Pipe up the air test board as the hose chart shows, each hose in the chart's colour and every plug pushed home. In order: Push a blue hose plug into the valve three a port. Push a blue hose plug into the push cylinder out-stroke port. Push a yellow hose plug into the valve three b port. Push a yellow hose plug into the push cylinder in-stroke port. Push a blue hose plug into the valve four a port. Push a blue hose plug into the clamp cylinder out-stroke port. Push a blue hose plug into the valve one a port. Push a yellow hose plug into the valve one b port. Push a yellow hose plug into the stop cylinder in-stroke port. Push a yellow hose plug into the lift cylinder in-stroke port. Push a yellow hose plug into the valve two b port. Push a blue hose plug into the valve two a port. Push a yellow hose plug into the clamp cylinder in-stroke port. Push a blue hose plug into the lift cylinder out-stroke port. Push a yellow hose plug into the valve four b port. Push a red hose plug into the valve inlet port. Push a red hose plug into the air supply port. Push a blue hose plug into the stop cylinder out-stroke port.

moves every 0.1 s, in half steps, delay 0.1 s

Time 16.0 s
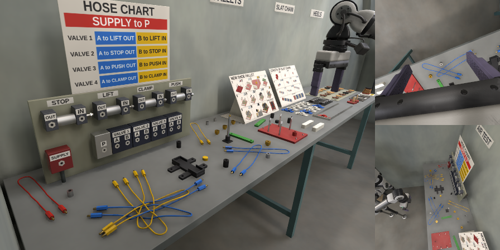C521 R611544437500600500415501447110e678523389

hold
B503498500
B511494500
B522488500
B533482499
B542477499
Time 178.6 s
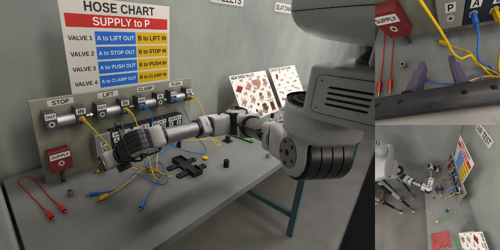C521 R433607424443562554568499573044e544572439

R487526546499498502500
R496512524
hold
hold
R500500500
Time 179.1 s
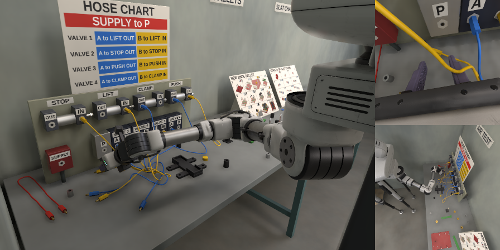C521 R430614434442562553567499574044e547575439

hold
R498502501
R492508506499498502500
R482516514501494502500
R473524522501492504500
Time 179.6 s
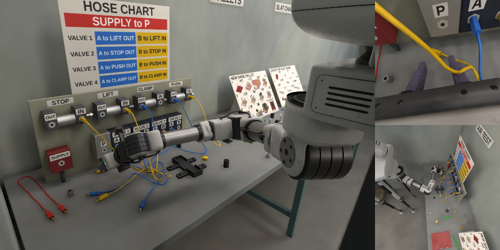C521 R429614435441561552566500575044e547576439

R468526525501490504500e497508497
R474522520501492504500e496502499
R484514514501494502500e496502499
R492506506e500502500
hold
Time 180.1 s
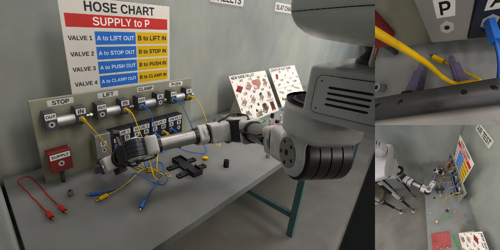C521 R423620440436559549561501579044e546577438

hold
R501502502502498501500
R499508504502494501500
R492514508500494500500
R484518512
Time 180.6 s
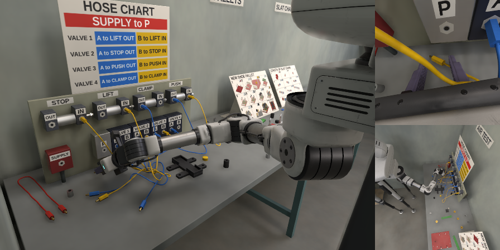C521 R422621440435558548559500581044e547578438

R482518512
R485514510
hold
hold
hold
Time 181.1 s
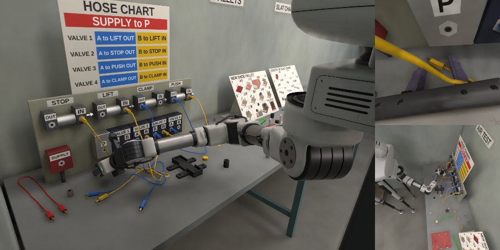C521 R419624443434559547558500581044e544579438

R499500502500498500460
R499502502500498500460
R499502502500500500460
R500502500500500500500
hold
